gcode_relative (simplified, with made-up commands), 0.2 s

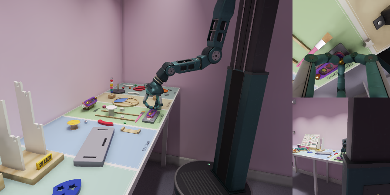R 447 12 29, 0 0 -100, -99 11 0, 12, tips 0 -14 137, 13 7 137, -12 7 137. Base. Camera 710 1043 428, -20 -93 -30, -98 20 3

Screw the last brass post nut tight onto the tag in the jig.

G91 G1 X-0.6 Y-0.2 Z-0.4 A0.1 B-0.1 C-6.1 S0.0
M100 (thumb) 0.0 -0.8 -1.4
M100 (index) -1.8 -0.6 -2.2
M100 (middle) 0.4 -0.4 -1.5
